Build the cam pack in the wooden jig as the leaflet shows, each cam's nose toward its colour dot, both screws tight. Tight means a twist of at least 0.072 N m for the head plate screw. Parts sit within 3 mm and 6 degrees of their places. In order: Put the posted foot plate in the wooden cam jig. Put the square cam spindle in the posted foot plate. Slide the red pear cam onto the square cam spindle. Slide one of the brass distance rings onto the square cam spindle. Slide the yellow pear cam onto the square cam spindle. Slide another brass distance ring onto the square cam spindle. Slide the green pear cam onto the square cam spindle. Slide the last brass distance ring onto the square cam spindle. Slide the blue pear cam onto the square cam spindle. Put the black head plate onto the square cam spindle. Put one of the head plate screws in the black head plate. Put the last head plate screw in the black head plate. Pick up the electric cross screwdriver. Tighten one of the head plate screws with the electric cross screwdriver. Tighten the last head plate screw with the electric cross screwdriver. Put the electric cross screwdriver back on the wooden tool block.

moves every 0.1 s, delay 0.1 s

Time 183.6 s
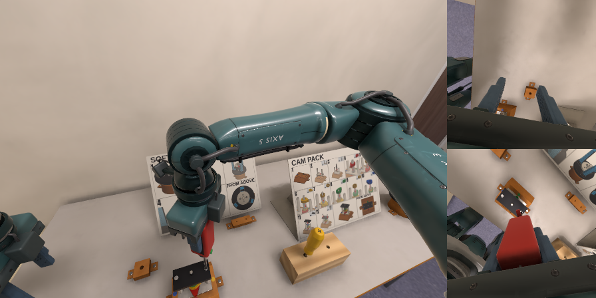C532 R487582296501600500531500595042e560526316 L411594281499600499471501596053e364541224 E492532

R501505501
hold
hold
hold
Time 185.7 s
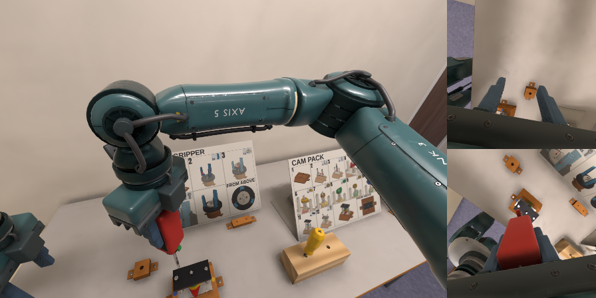C532 R471570291501600500535500594042e543518313 L411594281499600499471501596053e364541224 E492532

R496506499
hold
hold
hold
R501502500
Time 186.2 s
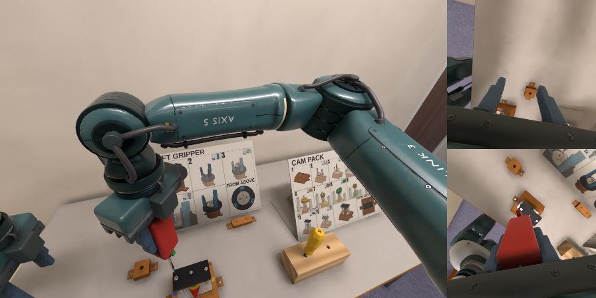C532 R470572290501600500536500593042e542519313 L411594281499600499471501596053e364541224 E492532

R501505500
R500510500
R500513499
R500514499
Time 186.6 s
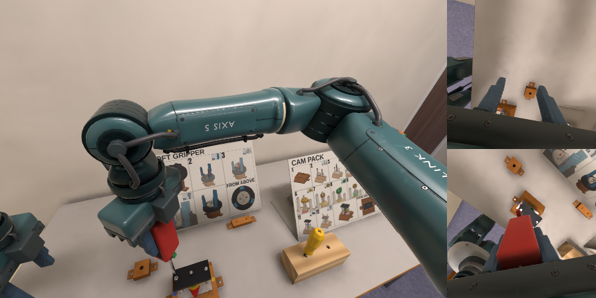C532 R470576290501600500536500593042e542521314 L411594281499600499471501596053e364541223 E492532

R501512499
R500508500
R500506500
hold
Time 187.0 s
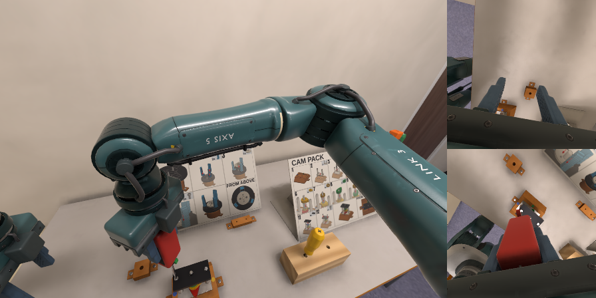C532 R470580290501600500535500593042e542523314 L411594281499600499471501596053e364541223 E492532

hold
R501499500500500500500
hold
R500500500
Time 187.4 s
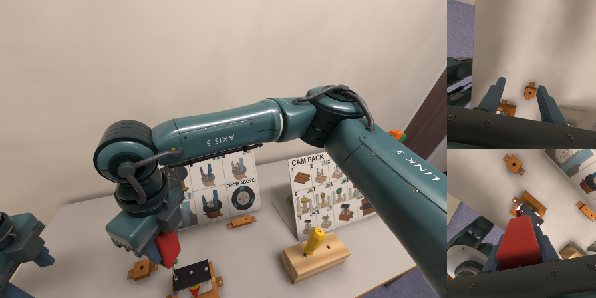C532 R470580290500600500536500593042e542523315 L411594281499600499471501596053e364541224 E492532

R500502500
R500504500
R501505500
R500506500
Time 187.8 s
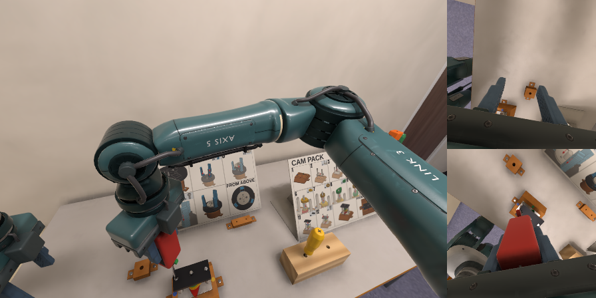C532 R470581291500600500536500593042e542523315 L411594281499600499471501596053e364541224 E492532

hold
hold
hold
hold
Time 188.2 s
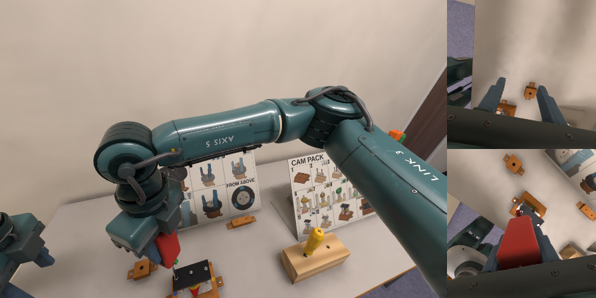C532 R470581290501600500536500593042e541524315 L411594281499600499471501596053e364541224 E492532

R501505500
hold
hold
R500506500
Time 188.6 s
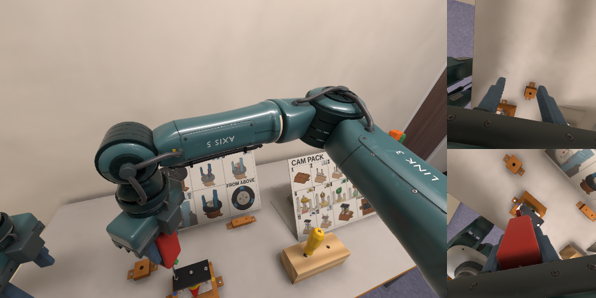C532 R470581290500600500536500593042e542524315 L411594281499600499471501596053e364541224 E492532

hold
hold
hold
hold
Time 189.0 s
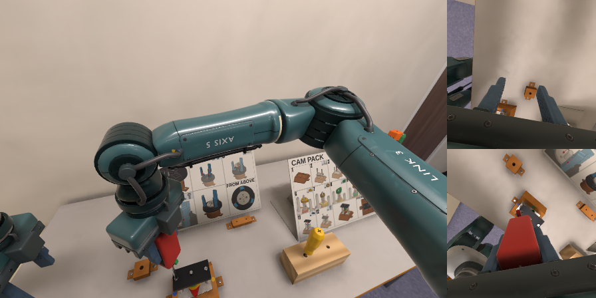C532 R470581290500600500536500593042e541524315 L411594281499600499471501596053e364541224 E492532

hold
hold
hold
hold
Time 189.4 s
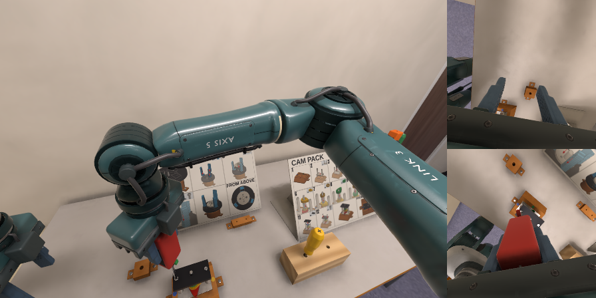C532 R470581290500600500536500593042e541524315 L411594281499600499471501596053e364541224 E492532

R501505500
hold
R500506500
hold
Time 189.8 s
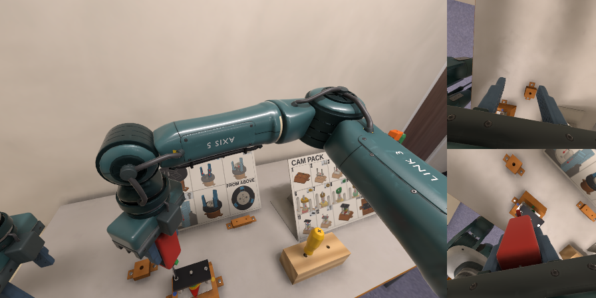C532 R470581290500600500536500593042e542524315 L411594281499600499471501596053e364541224 E492532

hold
hold
R501505500
hold
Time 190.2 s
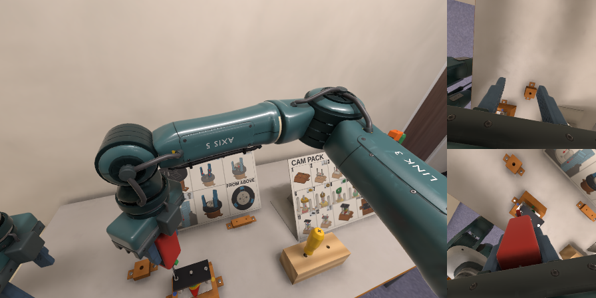C532 R470582290500600500536500593042e541524315 L411594281499600499471501596053e364541224 E492532

hold
R500506500
hold
hold
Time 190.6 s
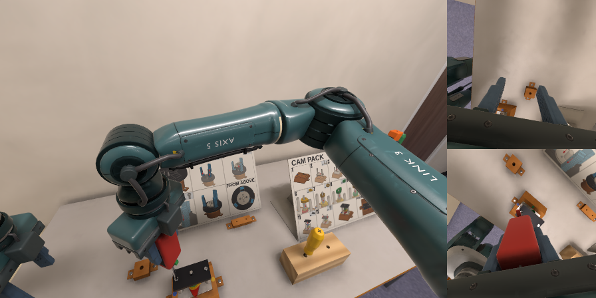C532 R470582291500600500536500593042e541524315 L411594281499600499471501596053e364541224 E492532

hold
hold
hold
hold
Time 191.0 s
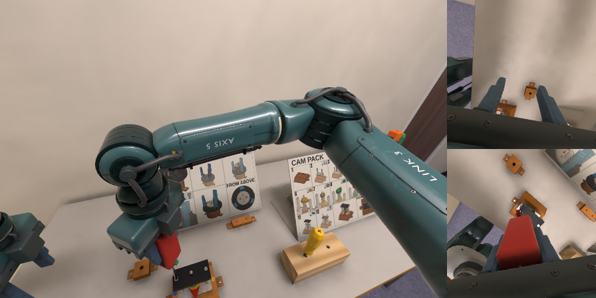C532 R470582290501600500535500594042e541524315 L411594281499600499471501596053e364541224 E492532

R501506500
hold
hold
hold
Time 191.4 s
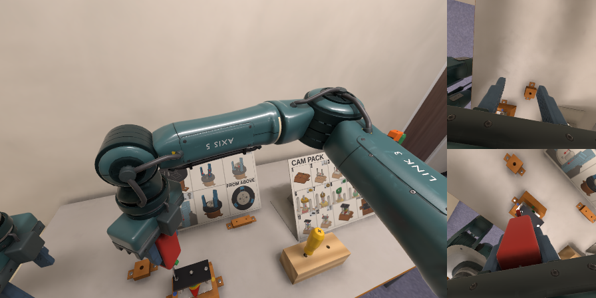C532 R470582290501600500533499594042e541524315 L411594281499600499471501596053e364541224 E492532

hold
R501505500
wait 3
R500505500500500500500
R500503500500497500500
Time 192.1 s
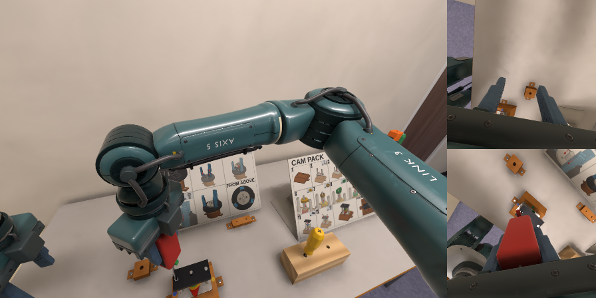C532 R470582290500600500533499594042e542524315 L411594281499600499471501596053e364541224 E492532

R500502500
R500500500
R500498500
R500496500
R500492500500501500500
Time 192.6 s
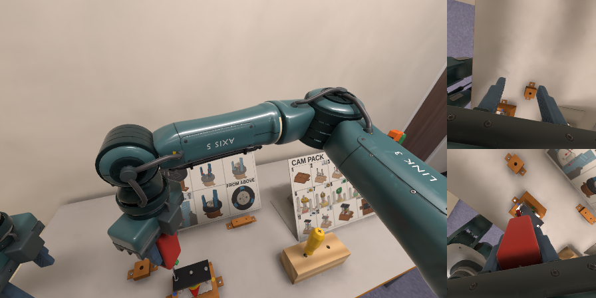C532 R470582290500600500531500595042e542524315 L411594281499600499471501596053e364541223 E492532

R501487500500503500500
R504479502500506500500
R509471505500509500500
R522472511500511500500
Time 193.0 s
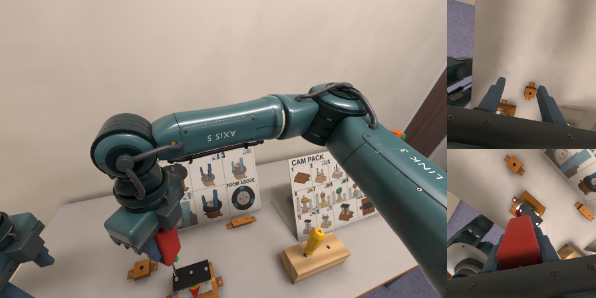C532 R471575291500600500537500593042e544520314 L411594281499600499471501596053e364541224 E492532

R535480518500511500500
R547490524499511500500
R554496528499511500500
R556499528500511500500
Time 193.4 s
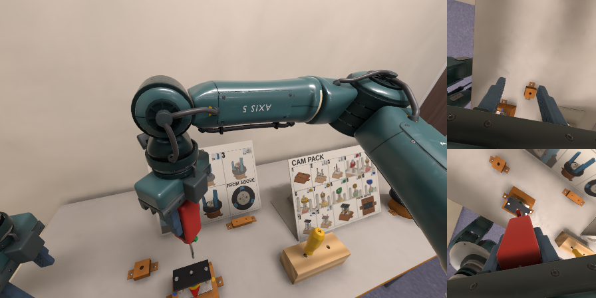C532 R486568299500600500551500586042e564519314 L411594281499600499471501596053e364541223 E492532

R556500528500511499500
R557500528500511499500
R557500529500511499500
R557500529500510499500e551507477
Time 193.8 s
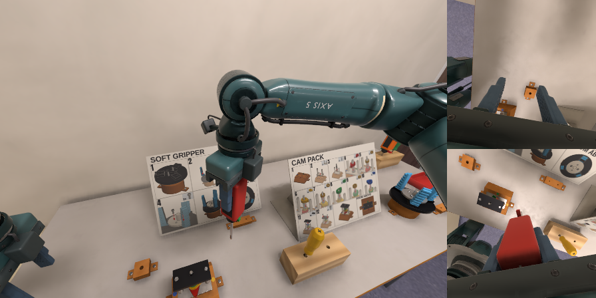C532 R510568311500600500564500577042e588523308 L411594281499600499471501596053e364541223 E492532

R556500529500510499500
R556499529500511500500
R556499529500511500500
R556499529500511499500
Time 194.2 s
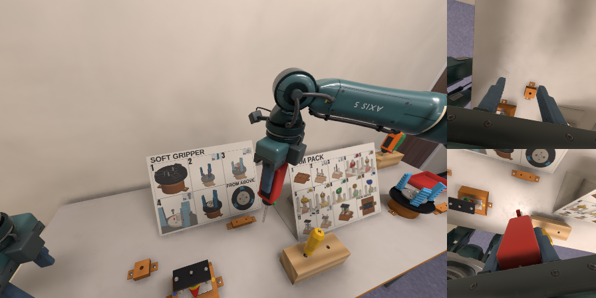C532 R533568323500600499575501566042e605528298 L411594281499600499471501596053e364541223 E492532

R555499526500511499500
R554499516500511500500
R552499503500511500500
R550499485501511499500
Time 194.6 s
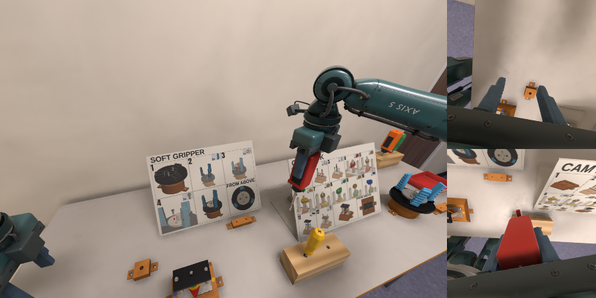C532 R556568332500600499585501553042e616532286 L411594281499600499471501596053e364541223 E492532

R546500470500511499500
R541505464500511500500
R535512466500511500500
R524525476500510500500
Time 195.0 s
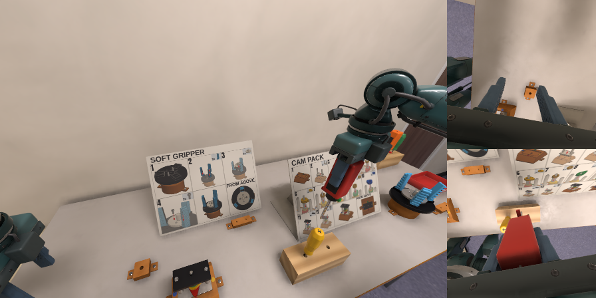C532 R574570321500600500592500539042e627537268 L411594281499600499471501596053e364541224 E492532

R513535487499509500500
R505534495499507500500
R501524499500505500500
R500511500
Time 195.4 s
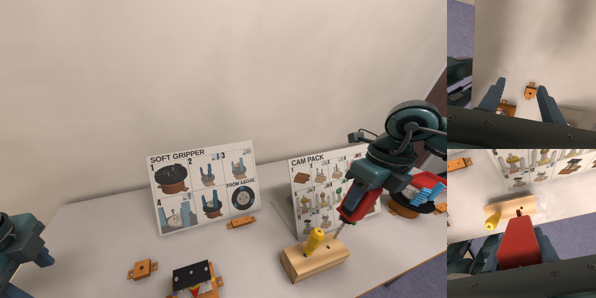C532 R580583315500600499596500528042e630541260 L411594281499600499471501596053e364541223 E492532

hold
R500500500
hold
hold
